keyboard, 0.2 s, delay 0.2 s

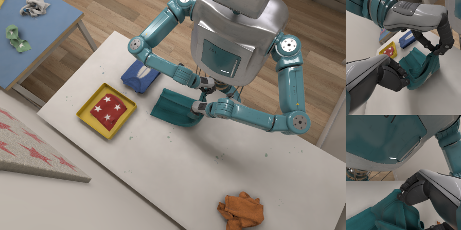R 118 1016 500, 7 100 -4, 99 -6 11, 0, tips 17 42 123, 21 57 125, 4 55 125. L 87 1016 383, 7 100 2, 91 -6 -41, 0, tips 17 -41 123, 21 -56 125, 4 -56 124. Base. Camera 1196, -4 94 35, 100 5 0

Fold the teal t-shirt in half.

-
